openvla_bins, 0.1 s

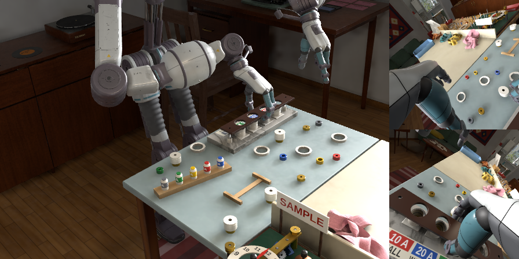R 231 -66 1694, 6 86 50, 67 33 -66, 53, tips 22 21 153, 30 93 154, 6 94 155. L 410 -200 1622, 6 86 50, -38 -45 81, 86, tips 21 14 152, 22 -130 153, 8 -55 93. Base. Camera 1673, -6 -86 -51

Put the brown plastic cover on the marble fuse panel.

128 129 129 125 129 128 81 128 128 128 128 128 128 128 128 128 128 128 128 128 128 128 183 128 128 128 128 128 128 128 128 128 128 128 128
